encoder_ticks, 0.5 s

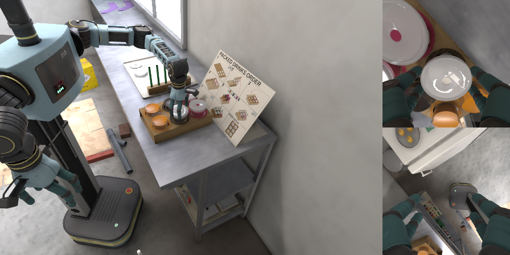R joints 129 102 -102 126 -80 116 22, 308 -413 1188, 0 1 -100, -100 -9 0, 84, tips 18 -50 132, 19 50 131, -19 50 131, -19 -50 131. L joints 76 39 -84 91 -101 87 -48, 508 165 1001, 0 0 -100, -17 -99 0, 77, tips 19 47 131, 19 -47 131, -19 -47 131, -19 48 132. Torso joints 807. Base. Camera 673 -648 1698, -9 71 -70, 99 14 1
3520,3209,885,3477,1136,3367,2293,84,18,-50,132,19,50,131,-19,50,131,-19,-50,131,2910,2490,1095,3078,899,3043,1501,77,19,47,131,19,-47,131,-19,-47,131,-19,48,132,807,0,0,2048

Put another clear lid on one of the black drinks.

3520,3209,885,3476,1136,3367,2293,84,18,-50,132,19,50,131,-19,50,132,-19,-50,131,2919,2492,1100,3084,905,3053,1498,83,19,50,131,19,-49,131,-19,-50,131,-19,50,132,807,0,0,2048
